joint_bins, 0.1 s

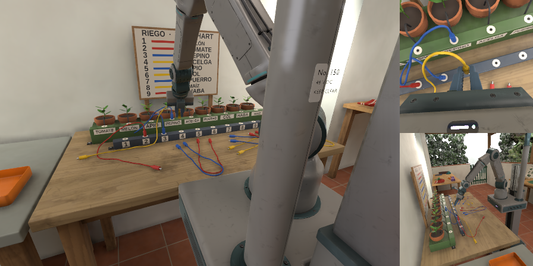R joints -40 30 -30 114 12 12 14, 614 110 126, 51 -6 -86, -13 -99 0, 12. Torso joints 507. Base. Camera -228 299 367, 88 -30 -36, -32 -95 1

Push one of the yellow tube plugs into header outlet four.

147 130 149 138 120 97 122 0 128 128 128 128
